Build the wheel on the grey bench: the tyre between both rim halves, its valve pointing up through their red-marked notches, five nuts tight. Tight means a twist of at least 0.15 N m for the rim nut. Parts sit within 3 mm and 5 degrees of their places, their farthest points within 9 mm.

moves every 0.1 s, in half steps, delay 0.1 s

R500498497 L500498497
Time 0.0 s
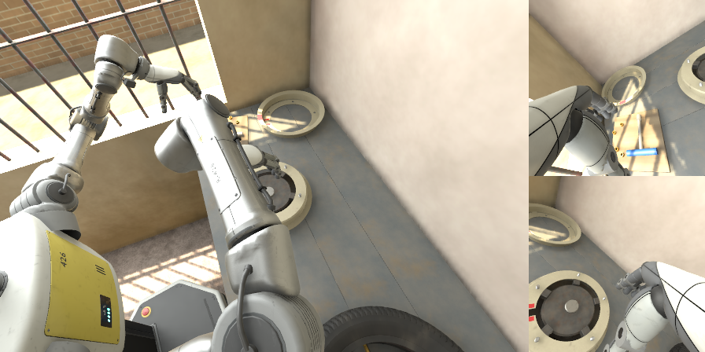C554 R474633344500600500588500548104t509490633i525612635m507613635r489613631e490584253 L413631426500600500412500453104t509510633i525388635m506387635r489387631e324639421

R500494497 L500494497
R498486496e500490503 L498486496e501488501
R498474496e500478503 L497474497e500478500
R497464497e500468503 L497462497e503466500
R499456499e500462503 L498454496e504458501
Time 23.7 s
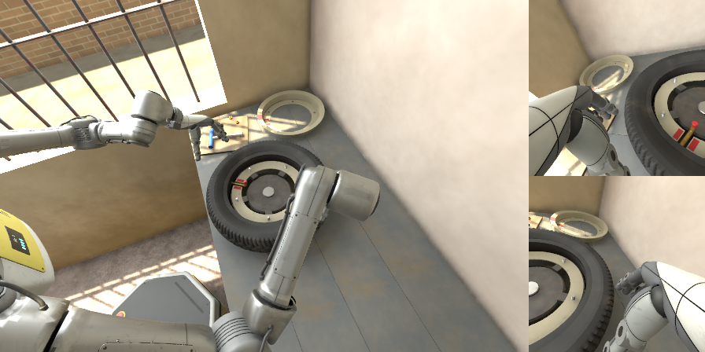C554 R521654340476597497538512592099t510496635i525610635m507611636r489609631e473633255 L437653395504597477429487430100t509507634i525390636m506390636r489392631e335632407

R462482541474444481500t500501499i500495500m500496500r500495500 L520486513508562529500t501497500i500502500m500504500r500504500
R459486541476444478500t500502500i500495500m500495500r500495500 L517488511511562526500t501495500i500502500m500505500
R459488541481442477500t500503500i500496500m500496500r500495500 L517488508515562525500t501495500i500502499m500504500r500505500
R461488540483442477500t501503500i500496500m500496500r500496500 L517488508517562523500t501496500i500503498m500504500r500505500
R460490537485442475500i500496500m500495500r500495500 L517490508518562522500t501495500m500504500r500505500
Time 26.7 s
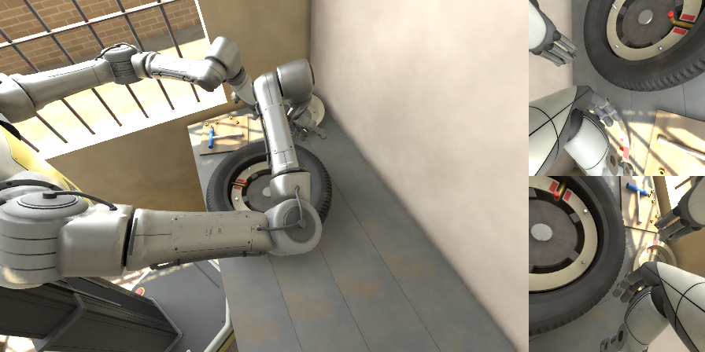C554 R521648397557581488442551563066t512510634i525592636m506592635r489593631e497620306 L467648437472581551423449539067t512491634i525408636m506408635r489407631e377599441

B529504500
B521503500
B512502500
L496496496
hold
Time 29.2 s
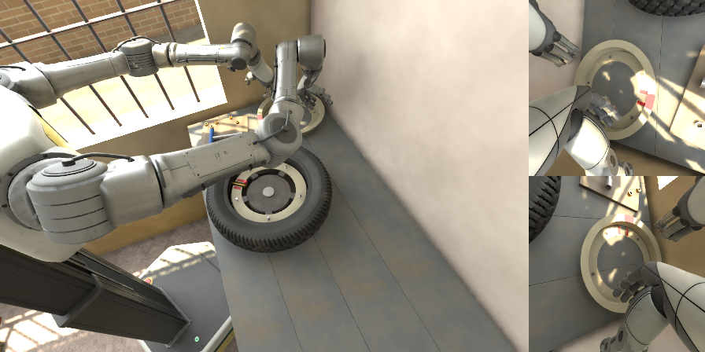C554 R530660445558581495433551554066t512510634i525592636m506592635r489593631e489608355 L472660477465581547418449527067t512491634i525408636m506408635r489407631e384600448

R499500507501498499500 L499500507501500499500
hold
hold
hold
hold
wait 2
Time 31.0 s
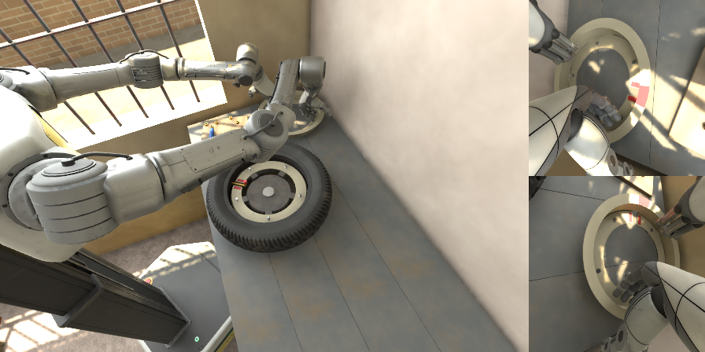C554 R532680446558581496433551554066t512510634i525592636m506592635r489593631e481613360 L471680479465581547418449527067t512491634i525408636m506408635r489407631e386610443

R512516487 L480518506
R507502490 L485504505
hold
R498498493501500499500
Ri500497500 Li500503500m501501500
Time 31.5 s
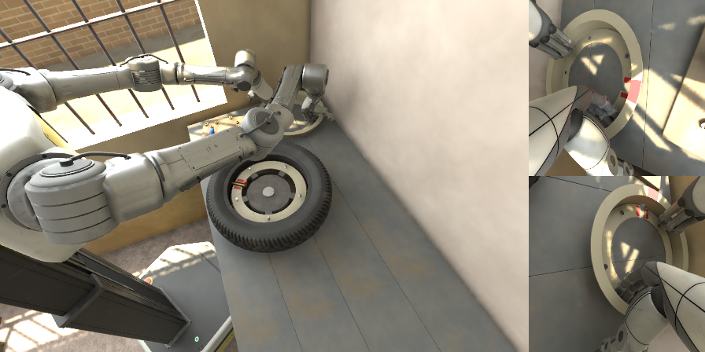C554 R534682445558581497433550554068t512510634i525594635m506593635r489594631e480613361 L469682480466581547418450527068t512491634i525406636m506407635r489407631e384612443

Rm500499500r500499500
R498498493i500496500 L492500500
R505496488 L485498505i500504500
R514496485 L478498509
R518498484i500495500r499498500 L476500511m500503500e493494507
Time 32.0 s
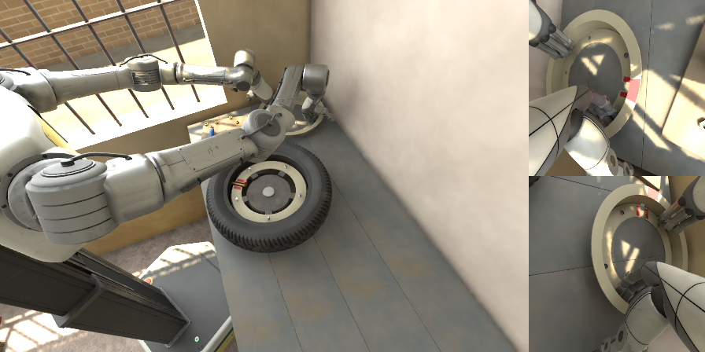C554 R535682445558582497432550554070t512510634i525596635m506595635r489596631e481613361 L468682480467582547418451528071t512491634i525403635m507404635r489405631e382612445

R518498481i500492500m500496500r499496500 L475502512i500509500
R515500481i500490501m500494500r499494500 Li500511500m499507500r500505500
Ri500488501m500492500r500492500 L481504512502496504500i500514500m499509500r499507500
Ri500486501m500491500r500491500 Lt500499500i500515500m499511500r499508500
Ri500485501m500490500r500490500 Li500517501m500512500r500509500
Ri500483501m500489500r500489501 Li500518501m500512500r500510500
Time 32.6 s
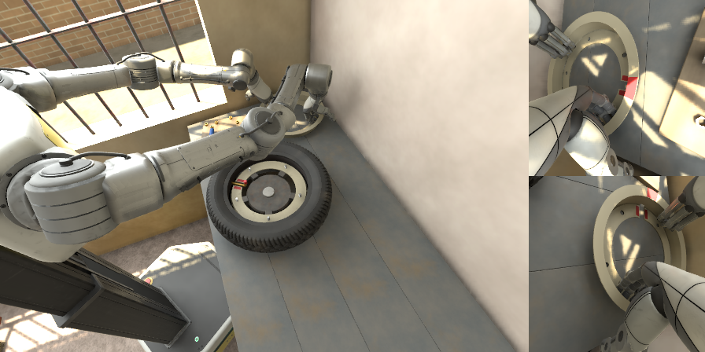C554 R535682445557582499431548554072t512510634i525598635m507597635r489597631e481612361 L468682480468582547417452529072t512490634i525401635m507403635r489403631e380611446

Ri500482500m500488500r500488501 Li500519501m500513500r500510500
Ri500482500m500488500r499488500 Li500520500m499514499r500511500
Ri500481500m500487499r499488500 L479500514i500520500m499514499
R516492480r499488500e492482514 L479494514i500521499m499514499r500511500e506492497
R516478480i499481499m500487499r499487500e492468514 L479480514i500522499m499515499e506480497
R516460480i499480499e493456513 L478464512i500522499r500511500e506466497
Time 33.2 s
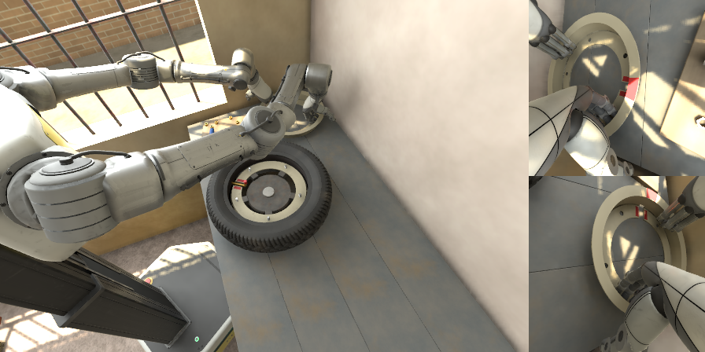C554 R535681445556582499431548554070t512510634i526596635m507595636r489595631e481610361 L468680480468583547417452529070t512490634i525404635m507405636r489406631e380609446

R516448477i499479499m499486499r499487499e496450507 L475452512i500522499m499515498r500511500e504456498
R515440475i499479499m499486498r499487499e500448506 L475444515i500523498e503450500
R516444477e498446509 L475448515i499524498m499515498e506452497
R520450478i499478498m499486498r500487499e493444513 L478456515m499515498e507454495
R520454478e492446514 L478462515i499524498m499515498e507458495
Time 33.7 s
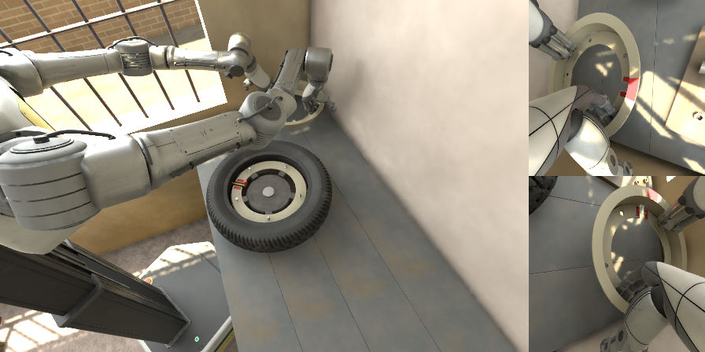C554 R535667445556583499430548553068t512510634i525595635m507594635r489594631e482598360 L468666480469583547417452529068t512490634i525405635m507406635r489407632e380596447

R520454478i499478498m499486498e492446514 L477460517r499510499e507458495
R519452477i499478498e493446513 L475458515i499525498e506456497
R519450477r499488499e493444513 L475456515m499515498e506456497
R519454477i499478498m499486498e491444516 L475458515m499515498e507456495
R520462478i499477498e485442522 L475468515i500525498e507460493
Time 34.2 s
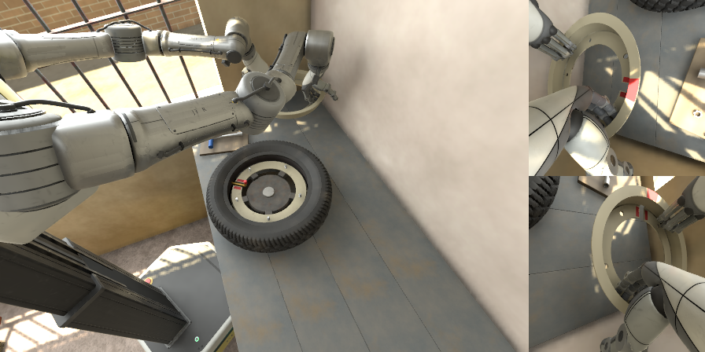C554 R535655445556583499430548553067t512510634i525593635m507593635r489592631e482586360 L468654479469583547417452529067t512490634i525406635m506408635r488408631e380584446

R520476478e485456522 L474482517e508472491
Rr500488500e491478519 Lr500508500
hold
Li499526498
Rr499489500
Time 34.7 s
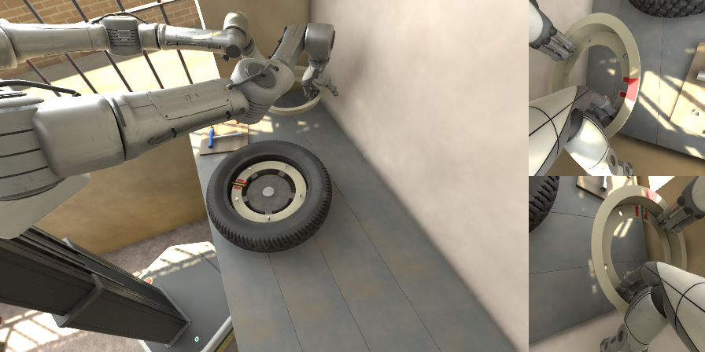C554 R535652445556583499430548553067t512510634i525593635m507592635r489592631e481582361 L469652479469583546417452529067t512490634i525406636m506408635r488408631e380581446

R520494475i499477499 Li499526497
R517494470 L474498511r500507499
R511496459 L473500500i499527497
R508496442497508494500i498476498r500489499 L470500483505498507500
R504498416497510494500r500490499 L467500462505502507500r500506500
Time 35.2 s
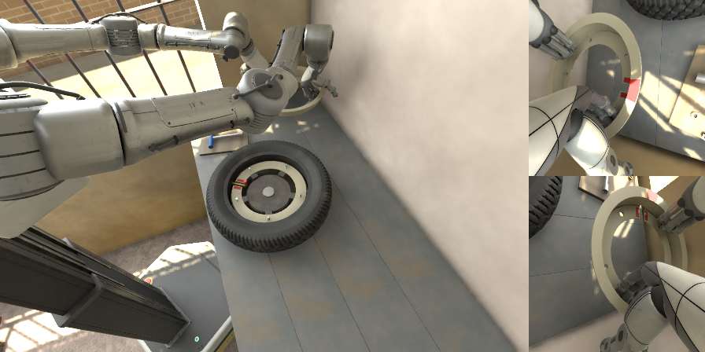C554 R533652441556583498431548554066t512510634i525592636m506591635r488591632e486587352 L468652476469583547417452530065t512490634i525408636m506409635r489409631e378582447

R499498398497512494500m499488499 L464500448503502506500m500513498
R497498388497512494500 L461502439503502506500r500504500
R495498387497512494500i500477497m500489499r500492499 L461502436505504507500
R495500387494512495500 L461504436503502508500m499512498r500504500
R497500388494512495500r500493500 L462504438502502507500
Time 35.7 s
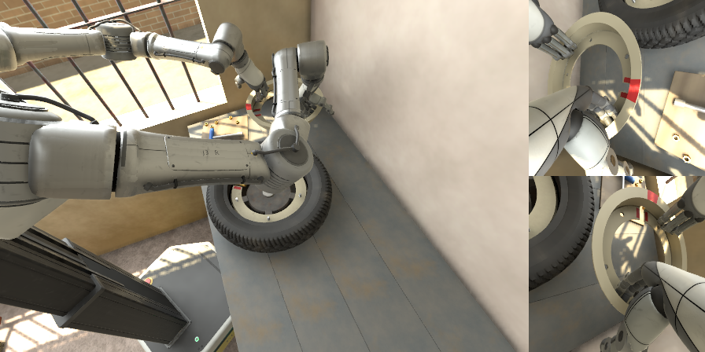C554 R526652416556583495434548558066t512510634i525592636m506591635r489591631e494601322 L464651455472583549419452535065t512490634i525408636m507409635r489409631e372587448

R496500390495512493500m500490498 L462504438503502506500r500504500
R494500388495514493500r500494500 L462504438505502507500r500503500
R494498388494514495500 L464502439505504507500i499525496m499512498e497506497
R493500390494514495500 L465504443505506507500
R491500391494516495500m499490499 L468504449505506507500
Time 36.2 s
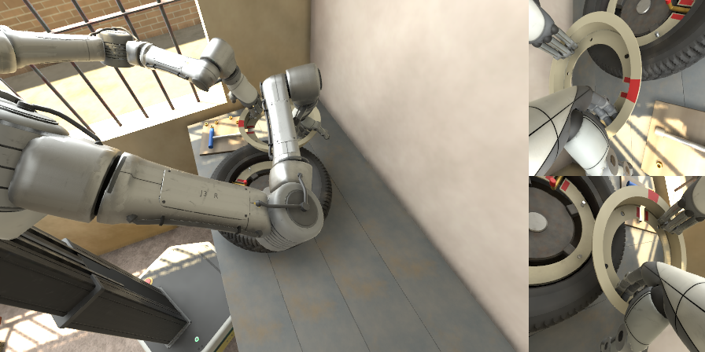C554 R519652390556583491439548563066t512510634i525593635m507592635r489592631e494606296 L459651434476583551422452541066t512490634i525408635m507408635r489408631e370591447

R487500390494518495500r499494499 L470504450505508507500r500503500
R487498390494518495500 L471502454505510507500m499512499
R486498392494518495500 L473502456505510507500
R486498392494520495500i498475497r500494500 L476504456505510507500i499526497
R483500392493520493500 L477504454504512504500
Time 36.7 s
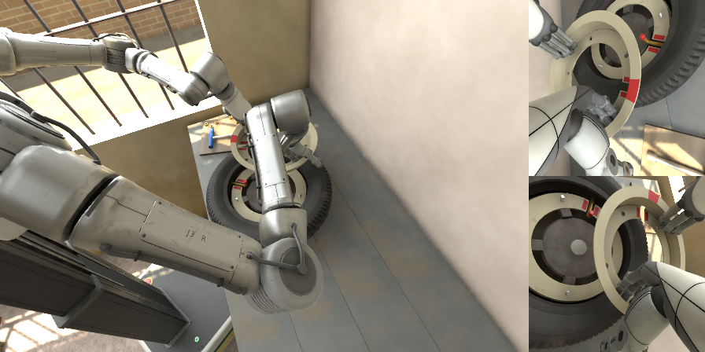C554 R510652362553583483448547571067t512510634i525594635m507593636r488593631e490606271 L457652415483583554429452551067t512490634i525407635m507407635r489407631e372594444

R483498392493520493500m499489498e474492413 L477504454504512504500
R480498392494518495500i499474497e468490414 L476504456506510505500r499504500
R479500390494518495500m499489498 L478502456506510505500i499527497m499513498
R482500396493518493500 L481502458506510505500
R486500409493516493500i499473496 L482504467506508505500
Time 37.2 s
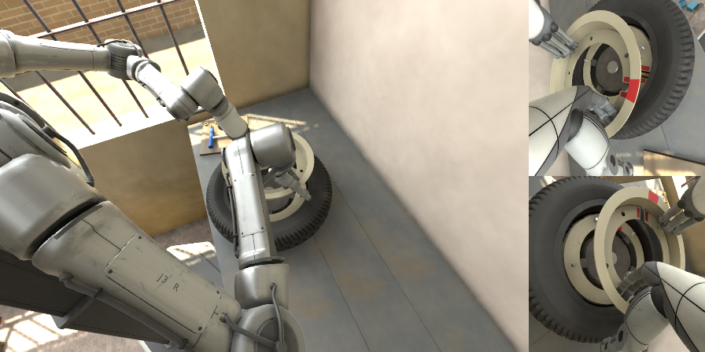C554 R501652338551583477458547578067t512510634i525594635m506593635r489593631e481603248 L455651397490583555436452560067t512490634i525407635m507407635r489407631e376597439

R491500427491514495500 L482504481506506505500
R498500449 L483504498506502505500i499528497
R506498464493508493500i499472497 L485504511m498514498
L487504518507498504500r500505500
Li498529497
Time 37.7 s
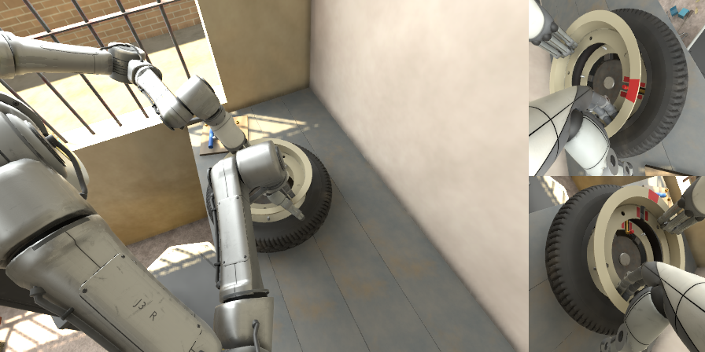C554 R498652331550583474462548579067t512510634i525594635m506593635r489593631e477601240 L455652392493583556439452563067t512490634i525406635m506407635r489407631e378598437

R512500481i499471497
Rm499488499
R512504481 L488508525i499530496m499515498
R513514482i498470496 L490520526507496501500
R513524482494504492500m499487498 L490530526r500506500
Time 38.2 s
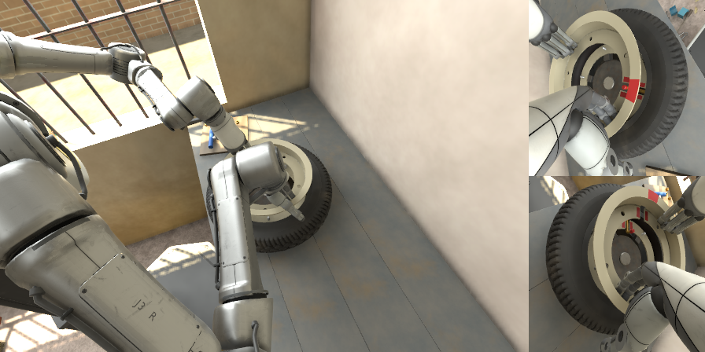C554 R498654331550583474462548579068t512510634i525594635m506593635r489593631e476601240 L455654392493583555438453563067t512490634i524407635m506407635r488407631e378598437

R513528482495504490500i498469496 L490534526507496501500i499530496
R512526481i499469496 L490532523507498501500i499531496
R512522481i499469496r500493500 L487528523m499516497
R513522482493504493500i499469496 L487526523
R513520482r500493500 L487526526
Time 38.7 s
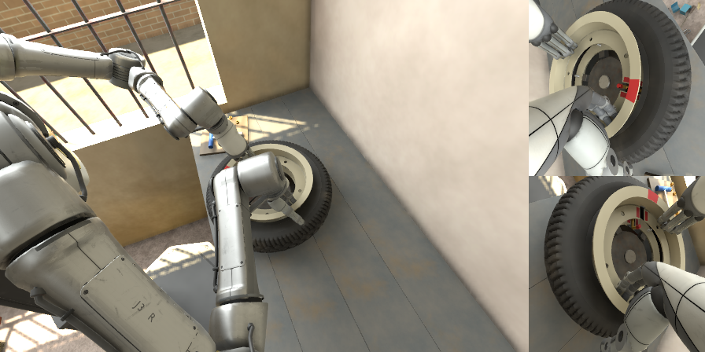C554 R499660331551582474464548580067t512510634i525593635m506593635r489593631e473605240 L456660392495583556438454563066t512490634i525407635m506408635r488408631e376602435

R513520482 L487526526
R512520481 L487524526
R513524480 L485526525m500514498
R515530478e489512500 L487532526
R518532478m500490499r500496500 L486536527m500512499r501502500
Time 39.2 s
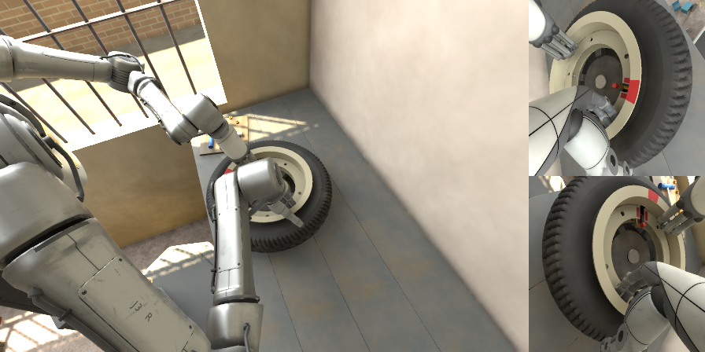C554 R498664332552582475464547580065t512510634i525591635m506590635r489590631e471607240 L456665392496583555437455564063t512490634i524411635m506411634r488410631e376604434

R518530478 L486534527509496505500i499526496m500511499r501501500
R516526477m500491500r500497501 L486530527m500510499
R515520475i499473497r500498501 L486522527i500525496m500509499r499500500
Ri499474497m500492500 Lm500508500r499499500
R516512477m500493500r500498500 Li500523497
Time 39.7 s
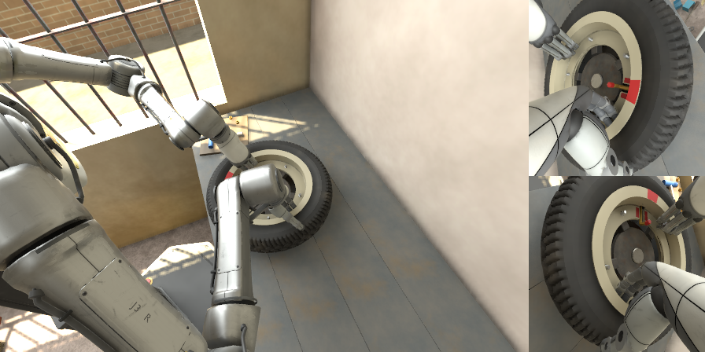C554 R498668332552582475464547581064t512510634i525591635m506590635r489591632e470609241 L456668392497583555437455563063t512490634i525411635m507411635r489409631e375605433

Ri499474497r500498500 Lm500507500r500499500
Rr500498500 Li499522498
Ri499474497m500493499r500498500 Lm500507500r500499500
Rr500498500 Li499522498m500506500
Rm500493499r500499499 Lm500506500
